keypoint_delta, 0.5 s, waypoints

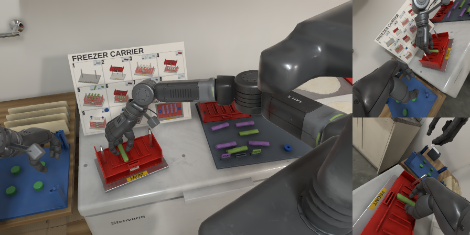R -177 709 584, 0 100 0, -90 0 -44, 10, tips 15 29 124, 15 65 125, 7 45 64, -10 41 57, -22 42 52. L -334 590 448, 0 100 0, -24 1 -97, 31, tips 15 -24 124, 23 -70 125, 6 -70 125, -10 -40 66, -21 -39 60. Base. Camera 782, 0 69 72, 100 0 0

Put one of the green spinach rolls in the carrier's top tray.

R500484501504500502494500497t501495501i500502500m500499510r500499506l500499506 L500500500499500496501500504t500500500i500500500m500500500r500500499l500500500 B500500500
